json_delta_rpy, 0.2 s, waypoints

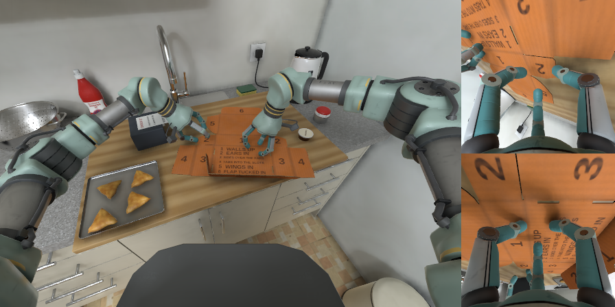R 580 -93 52, 1 22 -98, -85 52 11, 43, tips 0 -30 146, 26 14 146, -26 15 147. L 634 109 67, 19 -56 -81, -25 77 -59, 46, tips 0 34 148, 25 -15 146, -26 -15 147. Base. Head 0 47. Camera 104 2 526, 68 0 -73, 0 -100 0

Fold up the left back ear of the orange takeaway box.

{"right": {"position": {"x": -0.9, "y": 0.0, "z": -11.3}, "rotation": {"roll": 0.4, "pitch": 0.3, "yaw": 0.1}, "grip": 0.38, "thumb": {"thumb_x": 0.0, "thumb_y": -7.9, "thumb_z": 2.1}, "index": {"index_x": 6.9, "index_y": 5.9, "index_z": 3.0}, "middle": {"middle_x": 0.5, "middle_y": -0.1, "middle_z": 0.0}}, "left": {"position": {"x": -0.5, "y": -1.8, "z": 13.1}, "rotation": {"roll": -4.6, "pitch": -0.9, "yaw": 0.0}, "grip": 0.32, "thumb": {"thumb_x": 0.0, "thumb_y": -4.0, "thumb_z": -1.0}, "index": {"index_x": 0.2, "index_y": -0.4, "index_z": -0.1}, "middle": {"middle_x": -0.4, "middle_y": -0.5, "middle_z": 0.2}}, "head": {"pan": -0.1, "tilt": 0.0}}
